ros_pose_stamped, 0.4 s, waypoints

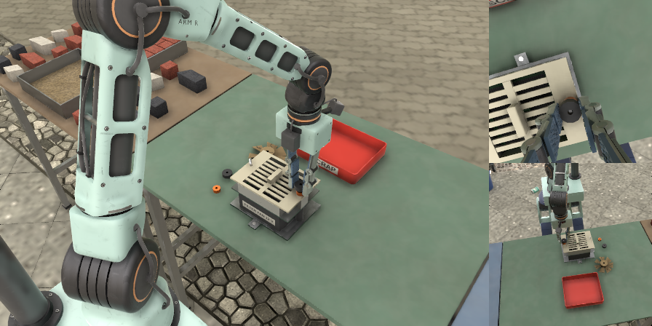R 465 -22 131, 0 0 -100, -1 -100 0, 25. Base. Camera -88 -404 812, 52 52 -68, 67 -74 -6
pose: {position: {x: 0.4647, y: -0.0223, z: 0.1306}, orientation: {x: -1.000, y: 0.007, z: 0.002, w: 0.001}}
gripper: {position: 0.0253}
base: {forward: 0.0000, left: 0.0000, turn_left: 0.000}

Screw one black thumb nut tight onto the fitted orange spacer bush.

pose: {position: {x: 0.4660, y: -0.0218, z: 0.1306}, orientation: {x: -1.000, y: 0.007, z: 0.002, w: 0.001}}
gripper: {position: 0.0403}
